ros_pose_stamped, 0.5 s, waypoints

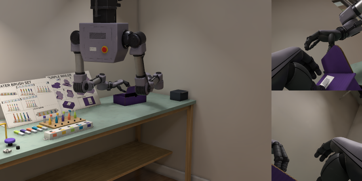R 530 -30 192, 42 77 -47, 23 41 88, 72, tips 15 4 124, 24 90 125, 5 90 126, -15 91 122, -37 88 109. L 484 57 118, 51 -57 -64, -42 48 -77, 23, tips 14 -27 125, 22 -65 125, 5 -65 125, -12 -65 122, -32 -66 110. Base. Camera -2168 -1206 693, 89 40 -19, 41 -91 0
right_pose: {position: {x: 0.5300, y: -0.0300, z: 0.1922}, orientation: {x: 0.212, y: 0.831, z: 0.499, w: 0.128}}
right_gripper: {position: 0.0717}
right_thumb: {thumb_x: 0.0148, thumb_y: 0.0037, thumb_z: 0.1245}
right_index: {index_x: 0.0245, index_y: 0.0905, index_z: 0.1252}
right_middle: {middle_x: 0.0050, middle_y: 0.0904, middle_z: 0.1255}
right_ring: {ring_x: -0.0147, ring_y: 0.0908, ring_z: 0.1218}
right_little: {little_x: -0.0367, little_y: 0.0881, little_z: 0.1093}
left_pose: {position: {x: 0.4845, y: 0.0570, z: 0.1178}, orientation: {x: -0.320, y: 0.848, z: -0.395, w: 0.150}}
left_gripper: {position: 0.0226}
left_thumb: {thumb_x: 0.0142, thumb_y: -0.0272, thumb_z: 0.1252}
left_index: {index_x: 0.0221, index_y: -0.0648, index_z: 0.1252}
left_middle: {middle_x: 0.0050, middle_y: -0.0646, middle_z: 0.1251}
left_ring: {ring_x: -0.0124, ring_y: -0.0653, ring_z: 0.1216}
left_little: {little_x: -0.0320, little_y: -0.0656, little_z: 0.1097}
base: {forward: 0.0000, left: 0.0000, turn_left: 0.000}

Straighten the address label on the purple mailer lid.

right_pose: {position: {x: 0.5166, y: -0.0545, z: 0.1643}, orientation: {x: 0.208, y: 0.814, z: 0.525, w: 0.136}}
right_gripper: {position: 0.0697}
right_thumb: {thumb_x: 0.0160, thumb_y: 0.0058, thumb_z: 0.1244}
right_index: {index_x: 0.0248, index_y: 0.0901, index_z: 0.1252}
right_middle: {middle_x: 0.0050, middle_y: 0.0902, middle_z: 0.1255}
right_ring: {ring_x: -0.0151, ring_y: 0.0904, ring_z: 0.1218}
right_little: {little_x: -0.0375, little_y: 0.0902, little_z: 0.1085}
left_pose: {position: {x: 0.4850, y: 0.0578, z: 0.1210}, orientation: {x: -0.320, y: 0.848, z: -0.395, w: 0.149}}
left_gripper: {position: 0.0264}
left_thumb: {thumb_x: 0.0157, thumb_y: -0.0238, thumb_z: 0.1256}
left_index: {index_x: 0.0220, index_y: -0.0652, index_z: 0.1254}
left_middle: {middle_x: 0.0050, middle_y: -0.0651, middle_z: 0.1253}
left_ring: {ring_x: -0.0128, ring_y: -0.0654, ring_z: 0.1216}
left_little: {little_x: -0.0318, little_y: -0.0656, little_z: 0.1097}
